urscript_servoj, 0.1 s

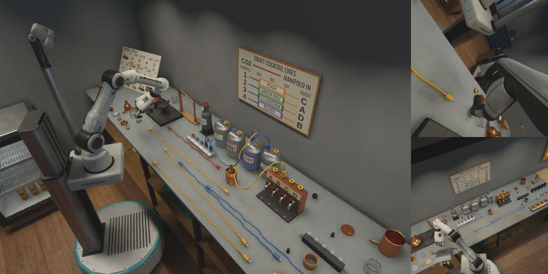R joints -45 40 84 -3 109 144, 338 465 940, -20 41 -89, -89 -46 0, 18, tips 24 39 155, 24 95 156, 9 62 105, -14 57 94, -30 56 84. Torso joints 540. Base. Camera 479 -1312 2029, 13 78 -61, 98 -21 -6
servoj([-0.7831, 0.6906, 1.4642, -0.0516, 1.8955, 2.5074])
rq_move(222)
set_thumb([0.024, 0.039, 0.155])
set_index([0.024, 0.095, 0.156])
set_middle([0.009, 0.062, 0.105])
set_ring([-0.014, 0.057, 0.094])
set_little([-0.030, 0.056, 0.084])
set_torso([0.540])
set_base([0.000, 0.000, 0.0000])

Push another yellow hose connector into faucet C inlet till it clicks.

servoj([-0.7837, 0.7027, 1.4547, -0.0494, 1.8923, 2.5078])
set_thumb([0.025, 0.040, 0.155])
set_index([0.024, 0.094, 0.156])
set_ring([-0.015, 0.057, 0.094])
